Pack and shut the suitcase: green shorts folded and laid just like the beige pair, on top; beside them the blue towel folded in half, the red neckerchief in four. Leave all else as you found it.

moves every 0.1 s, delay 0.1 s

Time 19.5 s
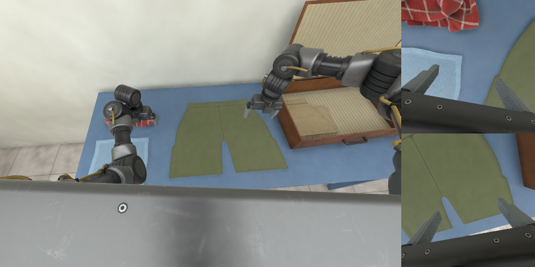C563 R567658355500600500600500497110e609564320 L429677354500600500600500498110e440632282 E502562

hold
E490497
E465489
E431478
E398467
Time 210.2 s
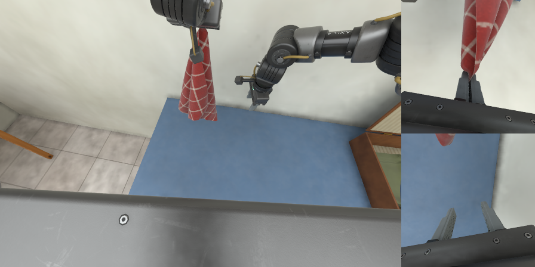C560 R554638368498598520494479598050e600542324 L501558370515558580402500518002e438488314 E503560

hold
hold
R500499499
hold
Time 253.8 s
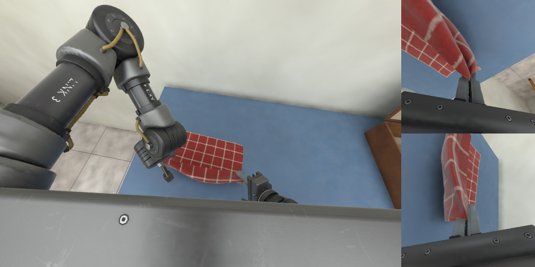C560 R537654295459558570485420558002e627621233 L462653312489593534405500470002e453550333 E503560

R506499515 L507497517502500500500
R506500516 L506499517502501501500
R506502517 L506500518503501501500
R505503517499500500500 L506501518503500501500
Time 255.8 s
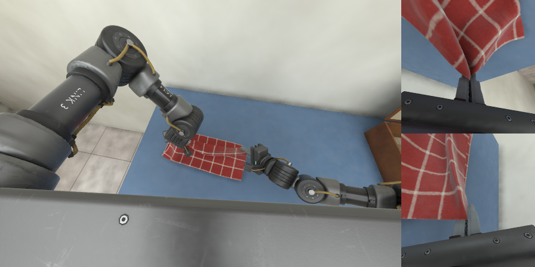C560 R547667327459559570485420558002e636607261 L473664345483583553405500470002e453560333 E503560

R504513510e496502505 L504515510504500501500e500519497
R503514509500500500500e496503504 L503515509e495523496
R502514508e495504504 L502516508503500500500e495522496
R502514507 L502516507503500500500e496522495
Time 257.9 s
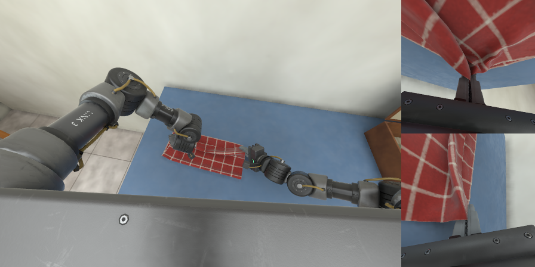C560 R548678332459559570485420558002e632610263 L474677350482578560405501470002e445580329 E503560

R496485487501500500500 L494484487497499500500e502486504
R496486486 L494484487497500500500e507480505
R495486486 L495485486497500500500e510478505
R496486486 L495486486e511479505
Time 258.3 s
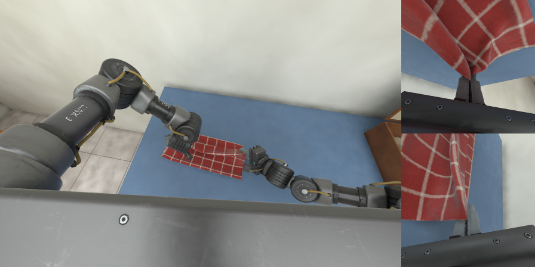C560 R547673327459558570485420558002e634610260 L472672346482580557405500470002e446575330 E503560

R495486486 L494486486497499499500e512476504
R496487485 L494486485497500499500e510475505
R495486485 L494485484496500499500e511474503
R495485484 L494485484496500499500e511474502
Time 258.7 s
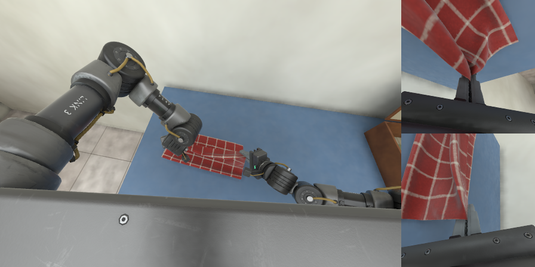C560 R545667322459558570485420558002e635610258 L470666340483582554405500470002e450566332 E503560

R494485483 L495485484496500499500
R494486482 L494485484496500499500
R494488482 L495487483496500499500
R494489482 L494489483496500499500e507486500
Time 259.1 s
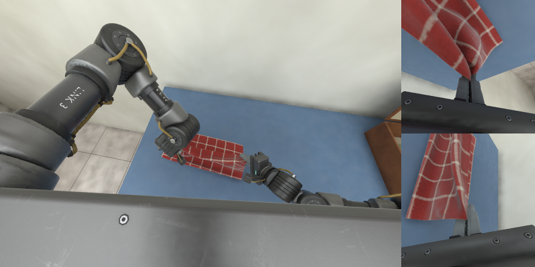C560 R543661315459558570485420558002e635611253 L468660333485585550405500470002e452557333 E503560

R494492482e495509486 L494493482496500499500e513484499
R495495481e492506485 L494495481496500500500
R494497481 L495497480496500499500
R493503479 L494503478495499499500
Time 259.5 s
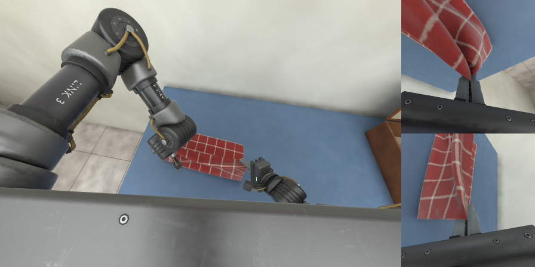C560 R541657307459558570485420558002e633614247 L465656326486588545405500470002e455551333 E503560

R493503480 L493504478495500498500
R494505480 L494505478495500498500
R495507480 L494506479495500499500
R495508481 L495507481495500499500
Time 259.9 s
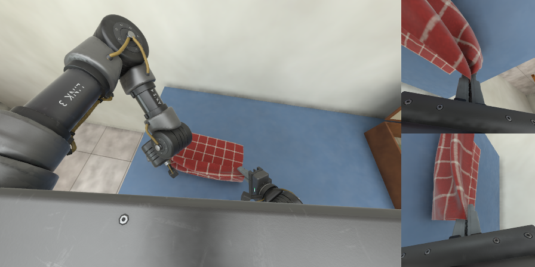C560 R539659299459558570485420558002e630618239 L463657317488591539405500470002e455554333 E503560

R496510483 L496510483496500499500
R496512486 L496514485
R496514488 L497515488498500499500
R497515489 L498515490
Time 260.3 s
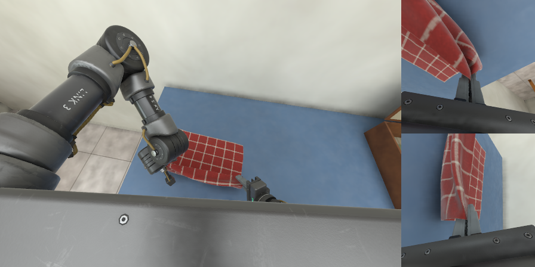C560 R537663291459558570485420558002e627621232 L461662309489593534405500469002e454562332 E503560

R498512492 L499512493499500500500
R499508495 L499510495
R500504497
L500502499
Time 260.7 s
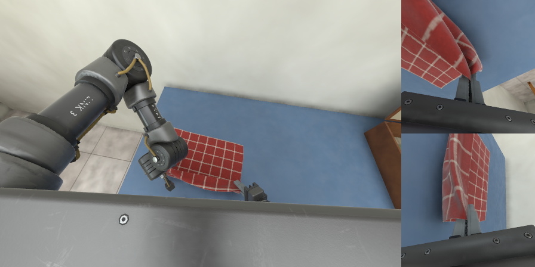C560 R536668288459558570485420558002e626621230 L461667306489594533405500469002e454566332 E503560

hold
hold
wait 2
R501500503 L501499503
R502500505 L501499506
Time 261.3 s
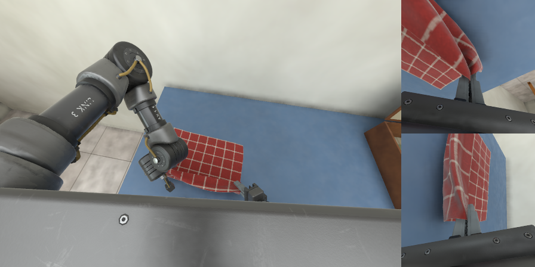C560 R536668288459558570485420558002e626621230 L461667306489594533405500469002e454566332 E503560

R503500509e503498511 L502500509501500500500
R503500511 L503500512
R504500514 L504500514502500500500
R504501516 L505500517502500500500
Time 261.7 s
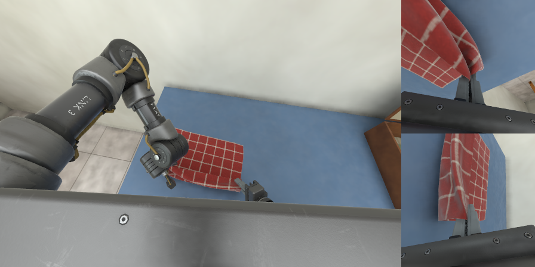C560 R538668292459558570485420558002e628620235 L462667311489593534405500469002e451564332 E503560

R505501516 L505501517502501500500e497494500
R505500516 L505501518502501501500
R505500516 L505500517503500501500
R505501516 L505500517
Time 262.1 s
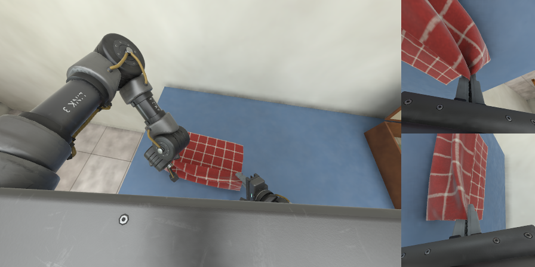C560 R539668298459558570485420558002e630619239 L464667317489592536405500470002e450563333 E503560

R505502515 L505501517503500500500
R505502516 L504502517503501501500e493505500
R505503516 L505503516503501501500e491510499
R505504516 L505504517503500501500e493509499
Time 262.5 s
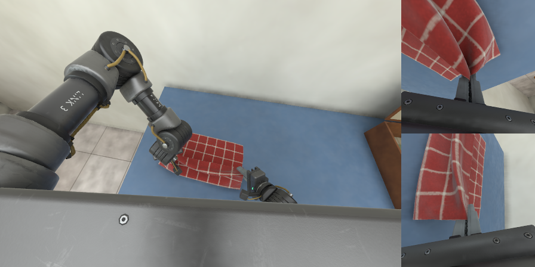C560 R541669305459558570485420558002e632616246 L466668325487591540405500470002e447563333 E503560

R505504516 L505505517504500500500
R505505515 L505506516504500501500
R505506515 L505506516504500501500
R505506515 L506507516504500501500
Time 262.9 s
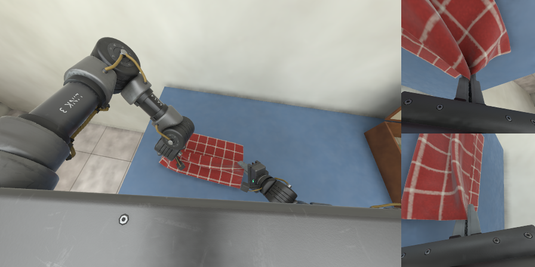C560 R543671311459558570485420558002e632615249 L468670331486589544405500470002e447565333 E503560

R504506515 L505507516504500501500
R504506514 L505507516504500501500e500510498
R504506514 L505507515504500501500e495515497
R505507513 L505508515504500501500
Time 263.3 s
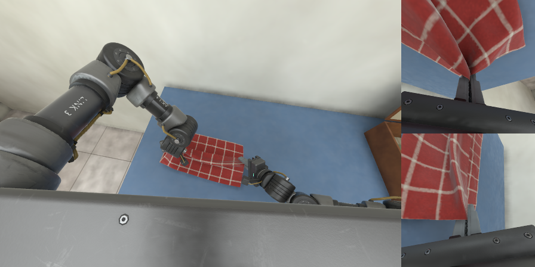C560 R545674318459558570485420558002e633613254 L470673338485586549405500470002e447570332 E503560

R504507513 L505508515504500501500
R504507513 L505509515505500501500e501514496
R505508513 L505510514505500501500e498518495
R505509512 L504511513504500501500e497517495
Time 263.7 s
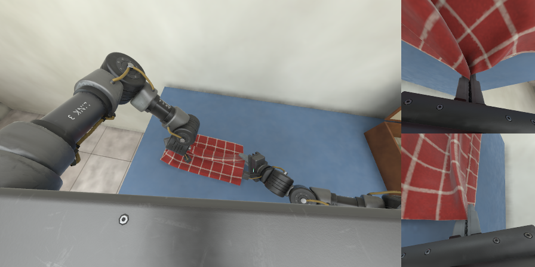C560 R547677323459558570485420558002e632613256 L472676344483583554405500470002e448574331 E503560

R503508511 L504510513504501501500e497516495
R503509511 L504511512504501501500e496518494
R503508511 L503511510504500501500e496518494
R503507509 L502509510503500501500e497513495
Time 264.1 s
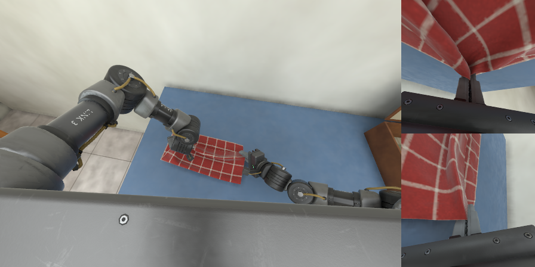C560 R548680328459558570485420558002e631613258 L474681349482579558405500470002e447581328 E503560

R502506506 L502507507502500500500e497510496
R501505504 L502505504502500500500e497508497
R501502502 L501503502e498505498
hold
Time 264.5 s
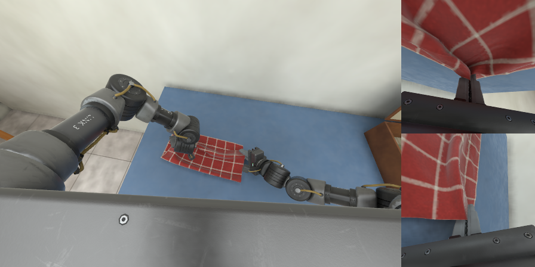C560 R549683331459558570485420558002e630613260 L474684352481577561405500470002e446586326 E503560

hold
hold
hold
R500500501 L500501500
R500501503 Le496504499
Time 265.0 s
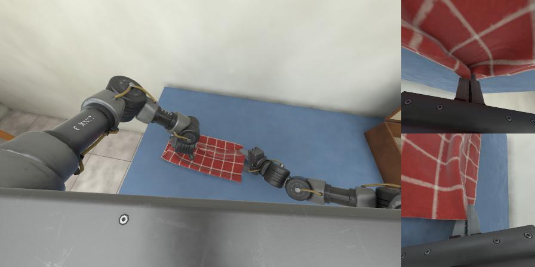C560 R549683331459558570485420558002e630613260 L474685352481577561405501470002e446587326 E503560

R500501504500501500500 L500502501499500501500e493507498
R500500503500501500510 L499501502499500501510e493506498
R500499503 L499501503
R500499503 L499501502
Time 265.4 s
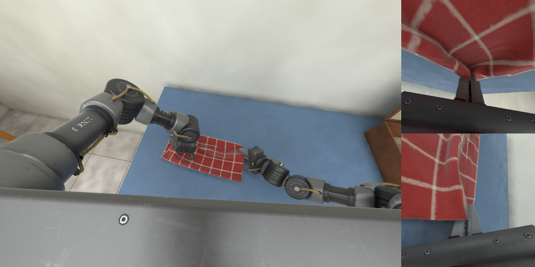C560 R549683332459558571486420558011e630614260 L474685353480577561405499470003e444589325 E503560

hold
hold
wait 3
R502500501 L500500502500500500504
R504500501 L499500503500500500511
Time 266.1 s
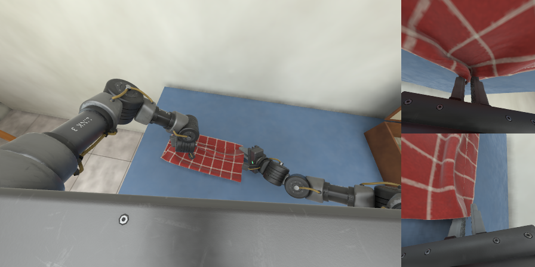C560 R549683333459558571485420558012e630613261 L474685353480577561405499470012e443589326 E503560

R507499502 L497499505
R509499503499499500500e506492504 L496499506501500500515
R511499504e507491505 L496499508
R512500504500500500503 L495500509500500499505
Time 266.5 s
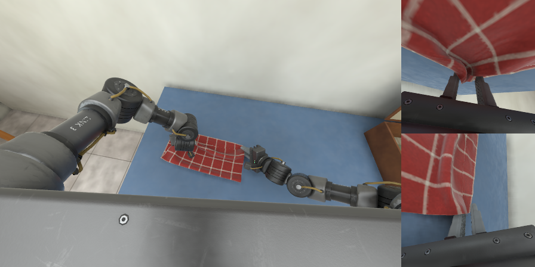C560 R553683334459559570485420558012e632611262 L473685356480577561405500470034e442588326 E503560

R513499503500500500500 L494500511
R513499503 L494499510e490498501
R514499503 L494499510501500500500
R514499502 L493499511501500500505
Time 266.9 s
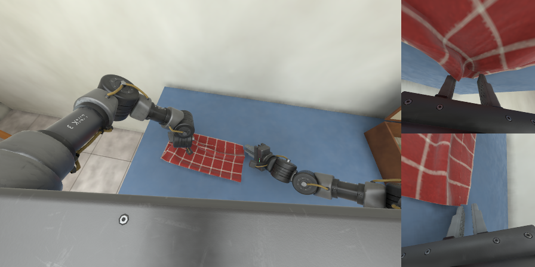C560 R558683335459559570485420558015e635608262 L471685360481577561405500470039e439586327 E503560

R514499502 L493498511
R513499502500500500503 L493497509e490497502
R511499500 L495497506e490499501
R508498498500500500505 L496496504
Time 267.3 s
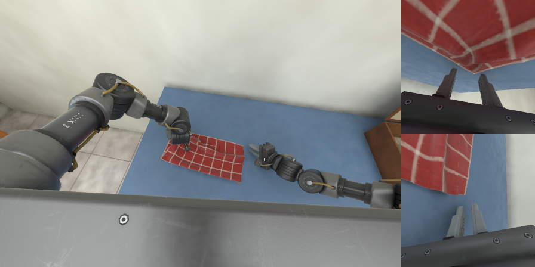C560 R563682336459559570485420558018e637605261 L468684364481576562405500470044e435585327 E503560

R506496498 L497495503
R506494498 L497493502500500500503
R506493498 L497492502
R506492498500500500504 L497490502
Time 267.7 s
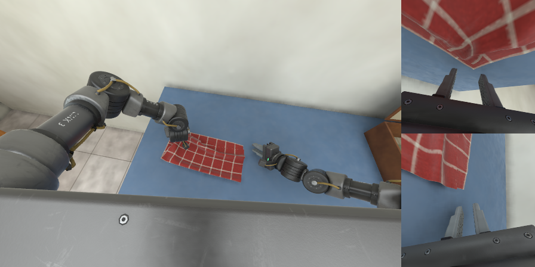C560 R566680336459559570485420558020e640603260 L467682365481576562405500470044e434583328 E503560

R505490498 L497489501
R505488498 L498487501
R504486498 L498485501
R504486498500500500504 L498484501
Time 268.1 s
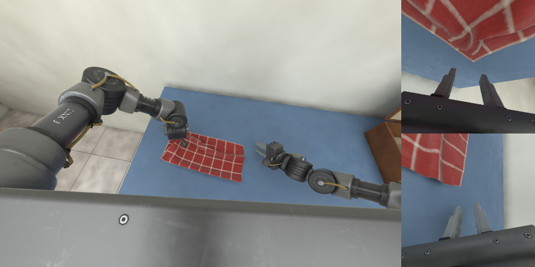C560 R568677335459559570485420558024e642600259 L466678365481576562405500470047e432581329 E503560

R503485498 L498484501500500500503
R502484498 L499483501
R501484498 L499483501
R501485498 L499484500
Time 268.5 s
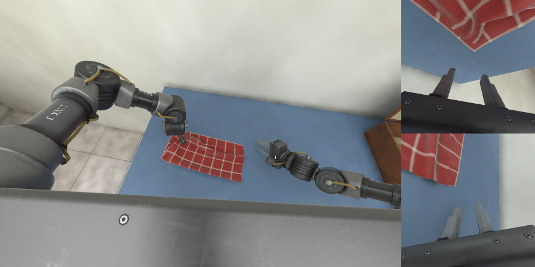C560 R570670334459559570485420558028e645596257 L465670366481576562405501470050e430576330 E503560

R501489498 L499488500
R500492498500500500503 L500491500
R499496499
hold
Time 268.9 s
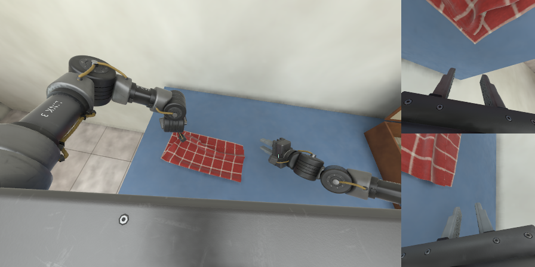C560 R570666333459559570485420558029e647594257 L465665366481576562405501470050e429574331 E503560

hold
hold
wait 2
R499500500499498499500 L502500498499501500500
R497501500498496497505 L504500496498502500505
